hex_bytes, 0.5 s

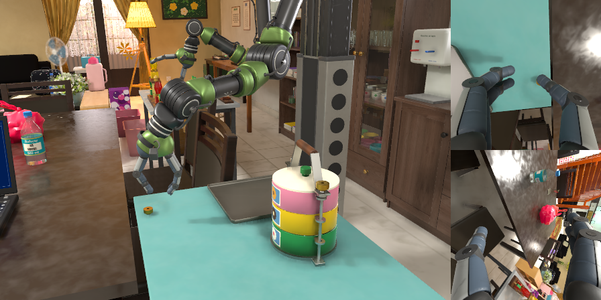R -268 201 1685, -80 59 -6, -59 -80 -5, 126, tips 0 -75 146, 12 74 147, -12 74 147. L -176 389 892, 2 100 0, -100 2 -2, 36, tips 0 27 145, 12 -26 146, -12 -26 146. Base. Camera 1288, -1 31 95, 100 3 0

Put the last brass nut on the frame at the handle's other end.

7FC800802800800800000800800800800800800800800800644999A057DD8087FEB6A800800800800800800800800800800800800
